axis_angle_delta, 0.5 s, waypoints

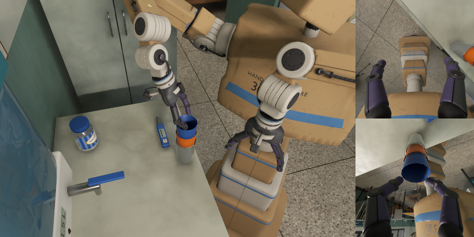R 251 -248 224, -14 39 -91, -94 -34 0, 49, tips 0 -33 146, 0 32 146. L 284 -14 221, 0 0 -100, 0 -100 0, 126, tips 0 75 146, 0 -74 147. Camera 732 -6 796, -59 -34 -73, -50 87 0

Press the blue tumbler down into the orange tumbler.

right position: -0.2 0.0 -0.9; gripper: 5.4; thumb: 0.0 -0.2 0.0; index: 0.0 0.3 0.0
left position: 0.0 0.0 0.0; rotation: -0.72 -0.70 0.00 0.1
